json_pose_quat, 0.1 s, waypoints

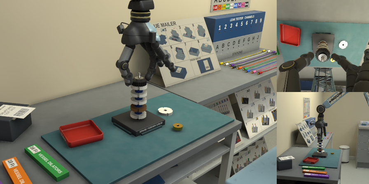R 639 38 180, 0 0 -100, -1 -100 0, 56, tips 0 -41 176, 30 125 157, 0 38 178, -30 123 158. Camera -60 639 505, 70 -60 -38, -65 -76 2
{"arm": {"position": [0.639, 0.038, 0.180], "rotation": [0.002, -1.000, 0.004, 0.000], "gripper": 0.056, "thumb": [0.000, -0.041, 0.176], "index": [0.030, 0.125, 0.157], "middle": [0.000, 0.038, 0.178], "ring": [-0.030, 0.123, 0.158]}}

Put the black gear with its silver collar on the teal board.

{"arm": {"position": [0.638, 0.037, 0.177], "rotation": [0.001, -1.000, -0.002, -0.001], "gripper": 0.041, "thumb": [0.000, -0.032, 0.176], "index": [0.030, 0.126, 0.156], "middle": [0.000, 0.030, 0.178], "ring": [-0.030, 0.125, 0.157]}}
